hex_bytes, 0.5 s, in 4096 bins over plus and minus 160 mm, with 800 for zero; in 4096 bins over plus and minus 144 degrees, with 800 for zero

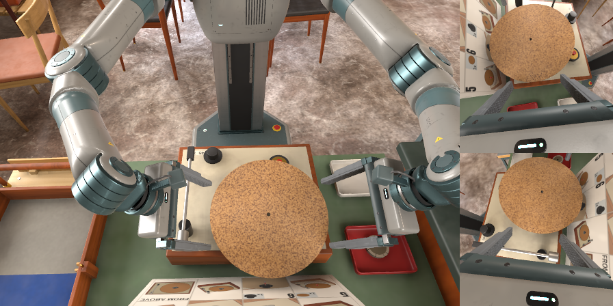R -77 595 277, 47 86 21, 0 24 -97, 128. L 202 597 279, -47 86 21, 0 -24 97, 128. Base. Camera 1514, -3 80 60, 100 4 0

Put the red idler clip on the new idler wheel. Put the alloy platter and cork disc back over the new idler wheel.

83E7F59587FF8037FF00486B8109447FE809802000800800800
